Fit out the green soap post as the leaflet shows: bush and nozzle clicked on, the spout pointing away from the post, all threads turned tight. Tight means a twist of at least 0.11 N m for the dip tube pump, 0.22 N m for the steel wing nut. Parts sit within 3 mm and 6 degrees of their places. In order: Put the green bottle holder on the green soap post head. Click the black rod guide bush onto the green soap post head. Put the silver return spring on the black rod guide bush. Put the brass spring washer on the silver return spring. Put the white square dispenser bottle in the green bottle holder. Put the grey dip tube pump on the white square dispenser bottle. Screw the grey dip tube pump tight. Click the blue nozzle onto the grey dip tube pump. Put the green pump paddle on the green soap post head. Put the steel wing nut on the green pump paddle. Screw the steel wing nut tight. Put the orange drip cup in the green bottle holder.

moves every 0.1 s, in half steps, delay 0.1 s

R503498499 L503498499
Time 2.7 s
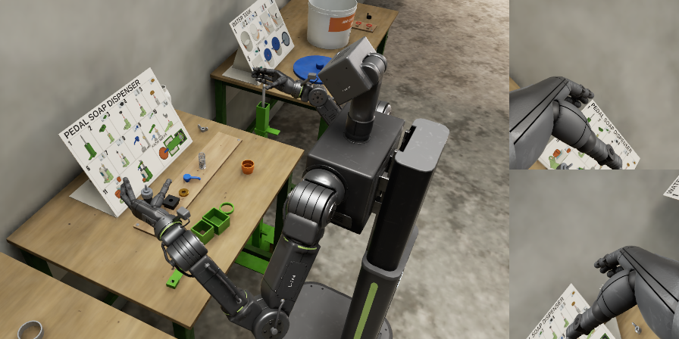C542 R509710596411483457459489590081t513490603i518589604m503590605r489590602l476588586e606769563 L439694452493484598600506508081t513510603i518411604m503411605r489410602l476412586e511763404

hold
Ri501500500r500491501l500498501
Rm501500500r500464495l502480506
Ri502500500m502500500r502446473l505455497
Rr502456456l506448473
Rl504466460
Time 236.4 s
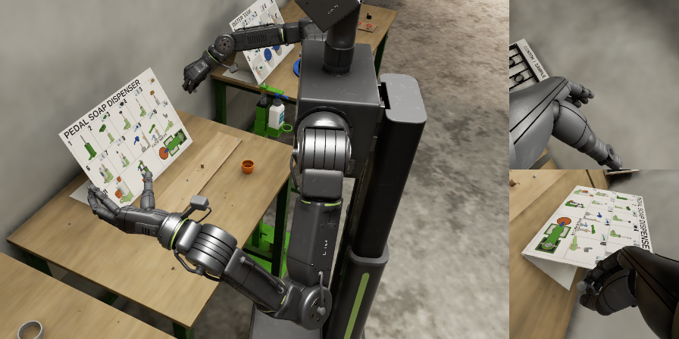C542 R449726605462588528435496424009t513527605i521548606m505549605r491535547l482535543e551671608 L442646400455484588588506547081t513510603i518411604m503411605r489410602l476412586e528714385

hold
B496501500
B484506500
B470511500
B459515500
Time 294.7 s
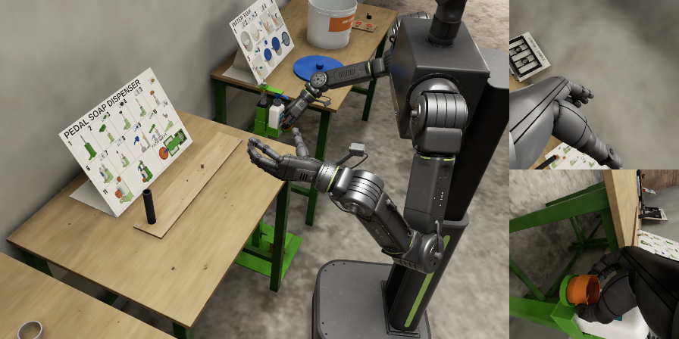C542 R538777627453585523455500411037t513514604i520564605m505563605r492536547l482535543e630705622 L511646435454484587588506547081t513510603i518411604m503411605r489410602l476412586e597714421

R503512504
R504510505
R506506506
hold
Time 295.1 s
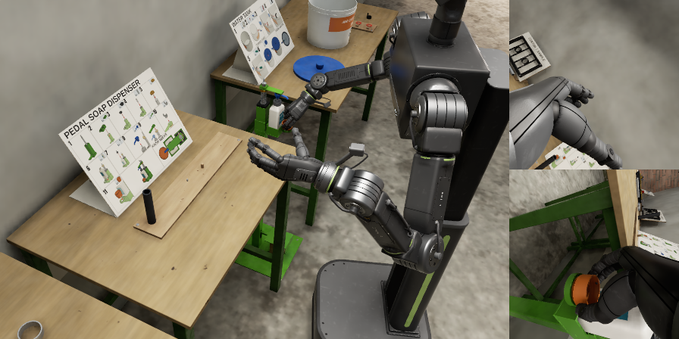C542 R538779628451584523456499410037t513514604i520564605m505563605r492536547l482535543e630707621 L511646435454484587588506547081t513510603i518411604m503410605r489410602l476412586e597714421

hold
R502500501
hold
hold
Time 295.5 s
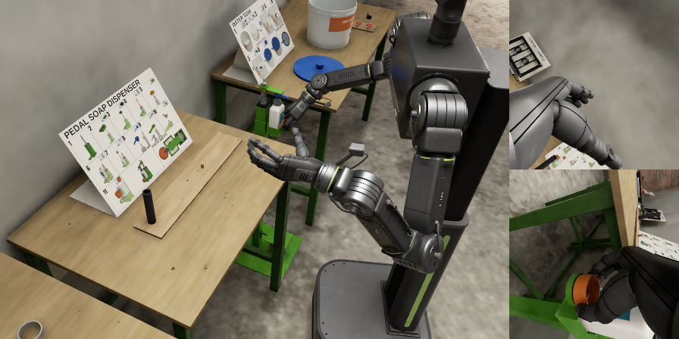C542 R539779628451584523456499410037t513514604i520564605m505563605r492536547l482535543e630707620 L511646435454484587588506547081t513510603i518411604m503411605r489410602l476412586e597714421

R503502499
R503504499t500511499m500494498
hold
hold
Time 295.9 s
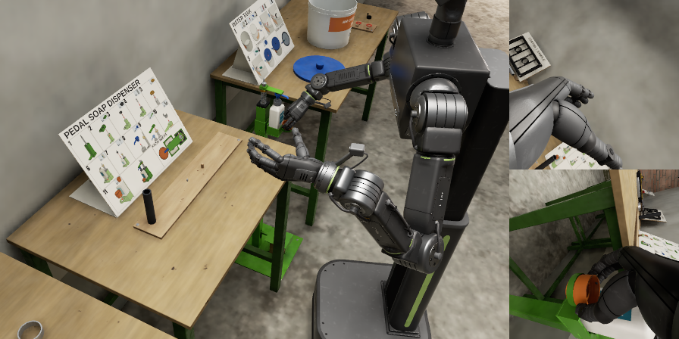C542 R539780628451584523456499410037t513514604i520564605m505563605r492536547l482535543e630707620 L511646435454484587588506547081t513510603i518411604m503410605r489410602l476412586e597714421

R502500501
hold
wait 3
Rt500505500i500497500m500497500
Rt500499500i500499500m500499500
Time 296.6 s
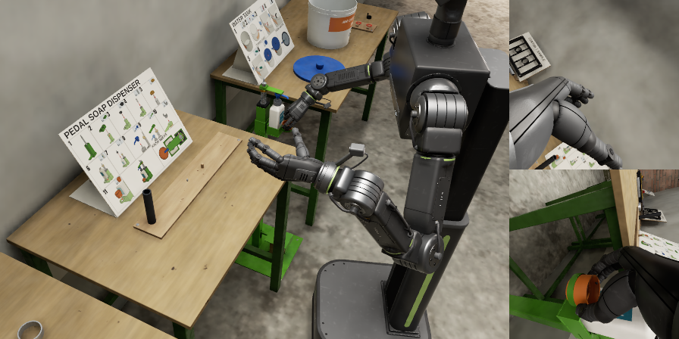C542 R539780628451584523456499410037t513514604i520564605m505563605r492536547l482535543e630707620 L511646435454484587588506547081t513510603i518411604m503411605r489410602l476412586e597714421

Ri500501500m500501500
Rt500499500i500502500m500502500
Rt500498500i500502500m500502500
Rt500497500i500503500m500503500
Rt500492500i500508500m500509500r500498502l500499503
Rr500499503
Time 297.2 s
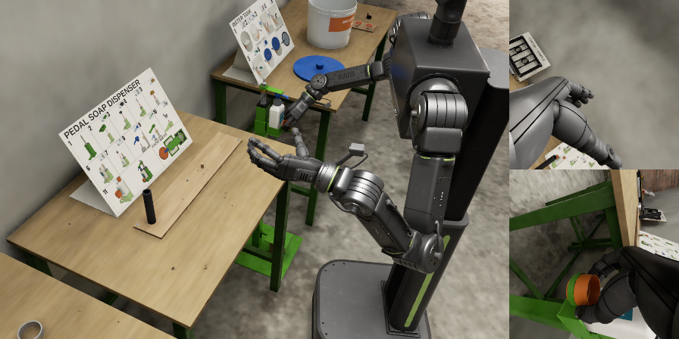C542 R539780628451584523456499410043t513511605i520567605m505566606r492536547l482535543e630707620 L511646435454484587588506547081t513510603i518411604m503410605r489410602l476412586e597714421

Rt500495500r500498506l500499505
Rr500500504
R506490497r500500502
R514476492r500500502l500500501
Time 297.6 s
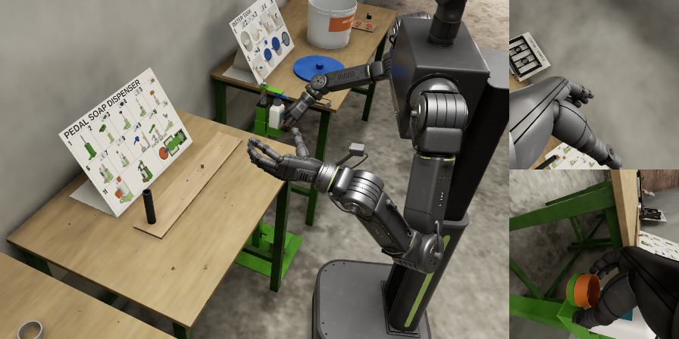C542 R539780628451584523456499410057t512505605i520574605m505574606r492534552l481534547e630707620 L511646435454484587588506547081t513510603i518411604m503411605r489410602l476412586e597714421

R524458486l500500501
R533444482
R541434472r500500502l501500501
R545428461l501499501
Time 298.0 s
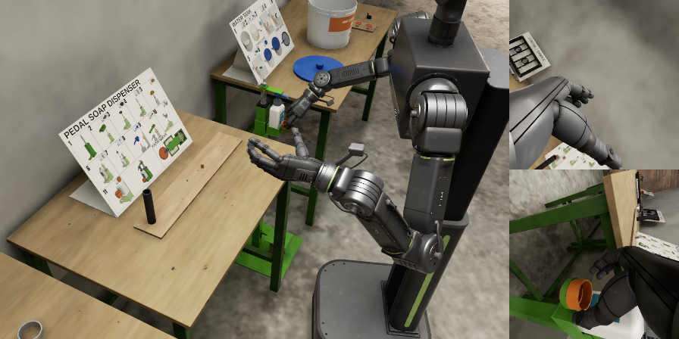C542 R541775627451584523456499410057t512504605i520574605m505574606r492534554l481534549e635704622 L511646435454484587588506547081t513510603i518411604m503410605r489410602l476412586e597714421

R548420447
R552412435
R553412429
R552416431
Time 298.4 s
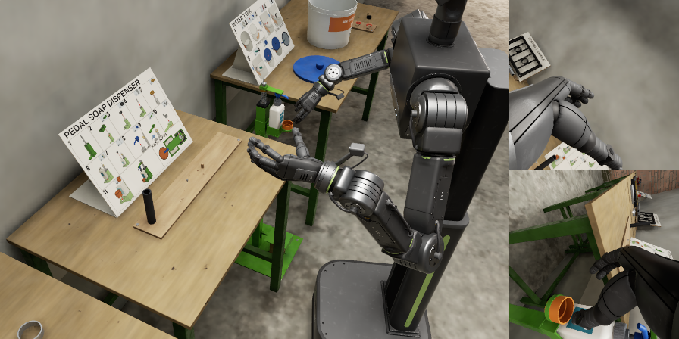C542 R548764621451584523456499410057t512504605i520574605m505574606r492534555l482533550e645693627 L511646435454484587588506547081t513510603i518411604m503411605r489410602l476412586e597714421

R544430442
R533446457
R520464472
R511480485
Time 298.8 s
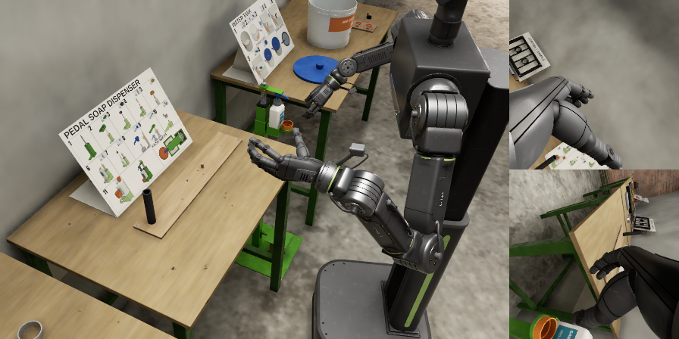C542 R556750609451584523456499410057t512504605i520574605m505574606r492534555l482533550e654684627 L511646435454484587588506547081t513510603i518411604m503411605r489410602l476412586e597714421

hold
hold
hold
hold
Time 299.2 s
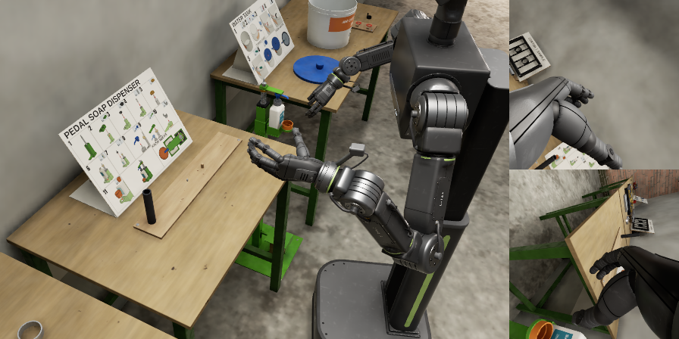C542 R557748608451584523456499410057t512504605i520574605m505574606r492534555l482533550e655683627 L511646435454484587588506547081t513510603i518411604m503411605r489410602l476412586e597714421

hold
hold
hold
hold
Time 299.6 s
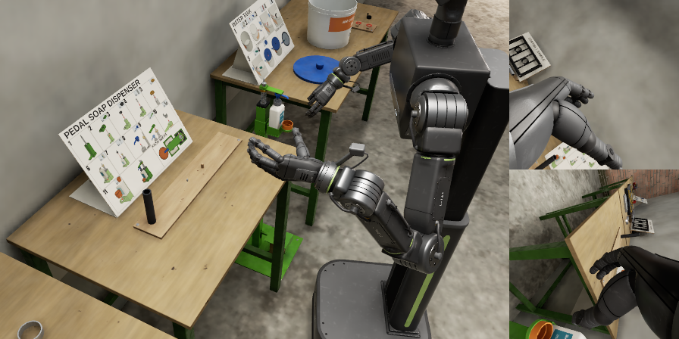C542 R557748607451584523456499410057t512504605i520574605m505574606r492534555l482533550e655683627 L511646435454484587588506547081t513510603i518411604m503411605r489410602l476412586e597714421

hold
hold
hold
hold
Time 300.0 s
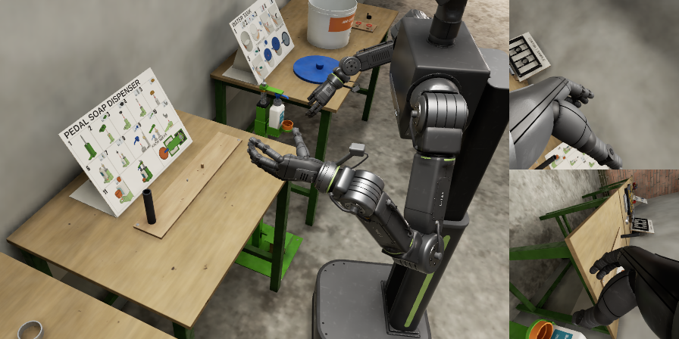C542 R557748607451584523456499410057t512504605i520574605m505574606r492534555l482533550e655683627 L511646435454484587588506547081t513510603i518411604m503411605r489410602l476412586e597714421

done
